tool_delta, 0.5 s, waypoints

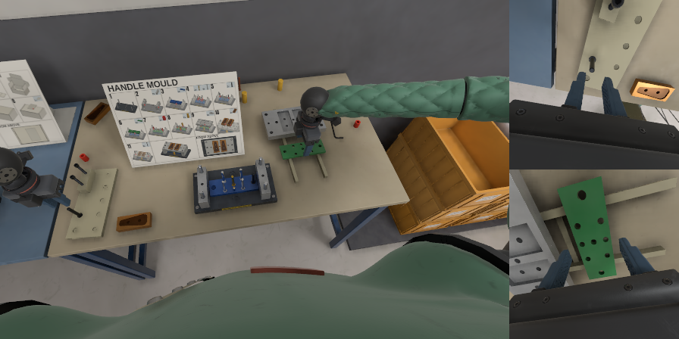R 180 746 540, 0 100 1, 19 1 -98, 74. L -570 685 283, 0 100 0, 99 0 15, 26. Base. Head -9 60. Camera 1656, 0 87 50, 100 0 0

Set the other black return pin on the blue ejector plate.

R500499501500500500500 L501496552501500500500 B500500500 E500500
